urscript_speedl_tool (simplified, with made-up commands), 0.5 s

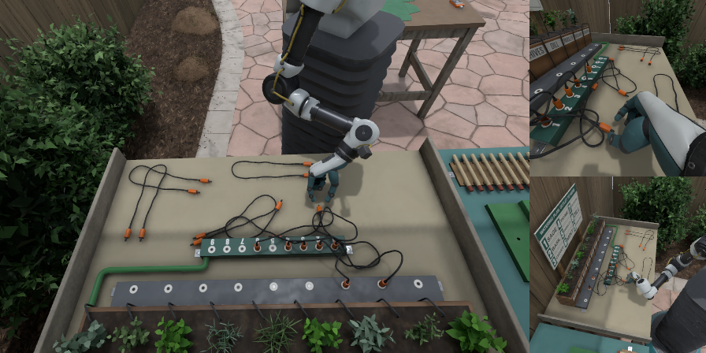R 136 718 406, -5 82 -57, -100 0 9, 13, tips 15 27 124, 15 67 125, 6 44 74, -10 40 66, -22 39 59. Base. Camera 758, -4 83 56, 100 4 0

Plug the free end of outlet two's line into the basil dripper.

speedl(in_tool([-0.002, -0.001, 0.006, 0.01, 0.00, -0.01]), a=5)
rq_move(221)
set_thumb([0.000, 0.000, 0.000])
set_index([0.000, 0.000, 0.000])
set_middle([0.000, 0.000, 0.000])
set_ring([0.000, 0.000, 0.000])
set_little([0.000, 0.000, 0.000])
set_base([0.000, 0.000, 0.000])
